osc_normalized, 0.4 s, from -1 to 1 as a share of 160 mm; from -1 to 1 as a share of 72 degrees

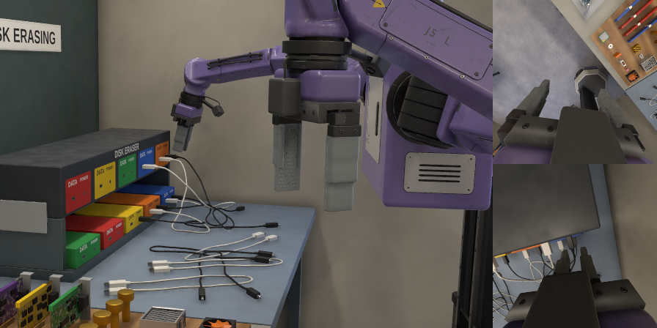R 586 -624 1045, 24 -6 -97, -20 -98 1, 23. L 258 522 1161, 0 0 -100, 48 -88 0, 94. Base. Camera 285 1200 1292, 6 -99 -16, -100 -7 2

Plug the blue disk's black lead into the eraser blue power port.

[-0.464, -0.018, -0.208, -0.005, -0.009, -0.445, 0.52, 0.000, 0.000, 0.000, 0.000, 0.000, 0.000, -1.00, 0.000, 0.000, -0.001]
